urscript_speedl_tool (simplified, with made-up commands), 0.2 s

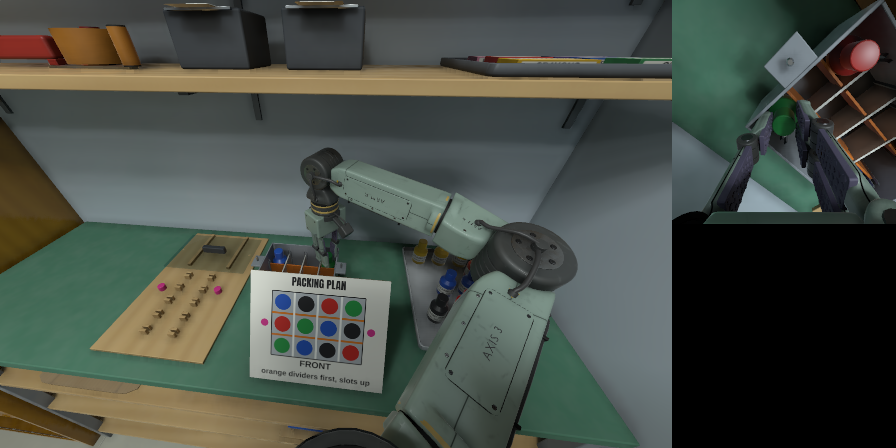R -21 440 456, 2 100 2, -77 3 -63, 26. Base. Camera 526, 0 60 80, 100 0 0

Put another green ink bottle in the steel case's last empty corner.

speedl(in_tool([-0.003, -0.003, -0.058, -0.01, -0.01, 0.04]), a=5)
rq_move(200)
set_base([0.000, 0.000, 0.00])
